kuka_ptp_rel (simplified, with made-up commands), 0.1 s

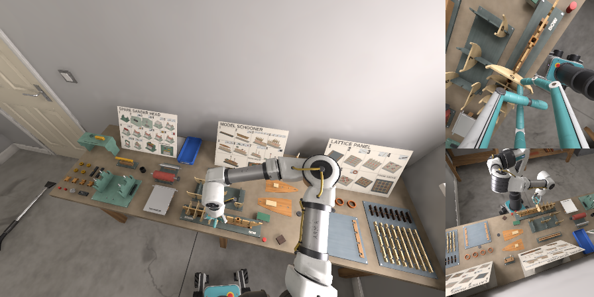R joints 120 22 -115 114 -77 70 100, 403 2 127, 6 -3 -100, -96 26 -7, 33, tips 0 53 154, 6 5 198, -6 4 198. Torso joints 310. Camera 112 -9 1030, 62 -4 -78, -6 -100 0

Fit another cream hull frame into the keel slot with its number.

PTP_REL {A1 -0.30, A2 -0.12, A3 -0.18, A4 -0.10, A5 -0.34, A6 -0.20, A7 0.09}
GRIP(30.4)
